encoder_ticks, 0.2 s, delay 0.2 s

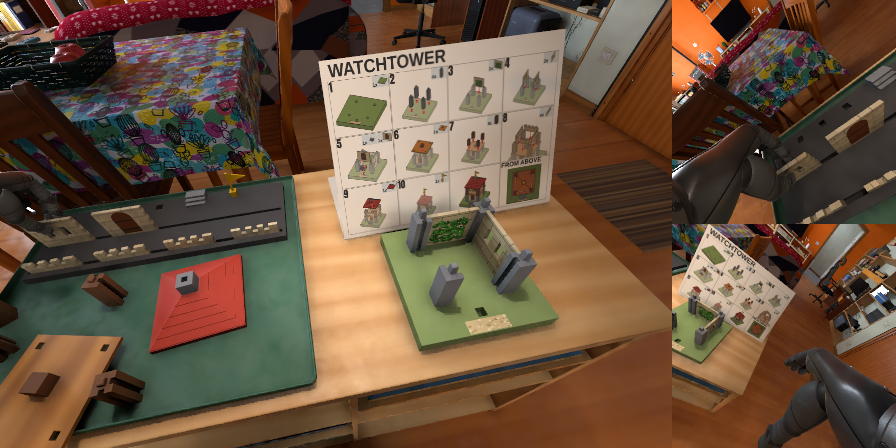R joints 150 81 -78 100 -79 103 -169, 429 -431 307, 0 0 -100, 98 22 0, 96, tips 15 -12 123, 21 106 124, 4 106 125, -13 107 122, -28 104 102. L joints 111 96 -83 93 79 -64 19, 493 604 76, 0 0 -100, -94 -33 0, 9, tips 15 -34 125, 24 -57 126, 6 -59 126, -10 -40 66, -21 -40 59. Torso joints 88. Base. Camera 249 17 421, 65 16 -74, 17 -98 -6
3754,2973,1162,3182,1148,3225,120,96,15,-12,123,21,106,124,4,106,125,-13,107,122,-28,104,102,3316,3135,1108,3109,2946,1317,2262,9,15,-34,125,24,-57,126,6,-59,126,-10,-40,66,-21,-40,59,88,0,0,2048

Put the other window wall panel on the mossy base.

3754,2973,1162,3182,1148,3225,120,96,15,-12,123,21,106,124,4,106,125,-13,107,122,-28,104,102,3315,3135,1108,3109,2946,1317,2262,0,15,-39,124,24,-50,125,6,-55,125,-10,-40,65,-21,-40,59,88,0,0,2048
